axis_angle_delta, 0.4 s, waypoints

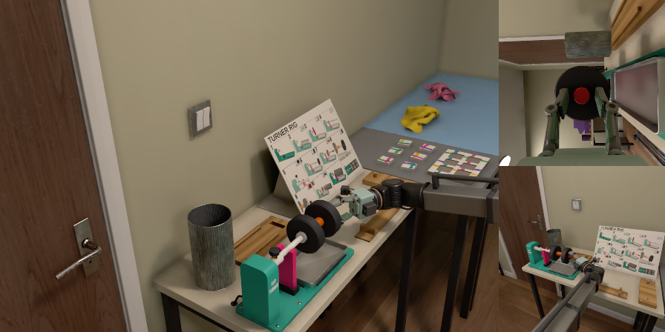R 899 201 133, 42 91 1, 1 1 -100, 46. Camera 295 1297 915, 56 -70 -45, -79 -61 -5

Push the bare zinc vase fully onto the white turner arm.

position: -0.4 -3.1 0.9; rotation: -0.97 0.13 -0.19 2.5; gripper: 3.6
